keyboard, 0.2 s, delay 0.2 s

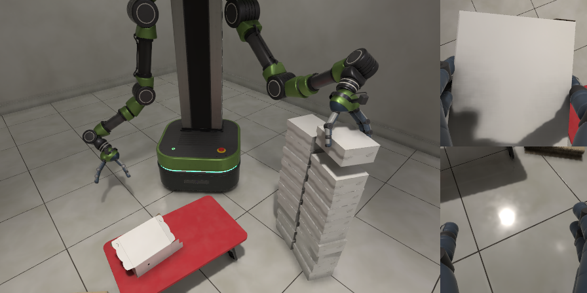R -534 855 1049, 23 63 -74, -94 -5 -34, 126, tips 0 -75 146, 12 74 147, -12 74 147. L 390 438 717, 12 87 -48, -97 0 -24, 115, tips 0 67 145, 12 -66 147, -12 -66 147. Camera 1093, 0 54 84, 100 0 0

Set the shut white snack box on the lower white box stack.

L> a1 f13 w1 x15
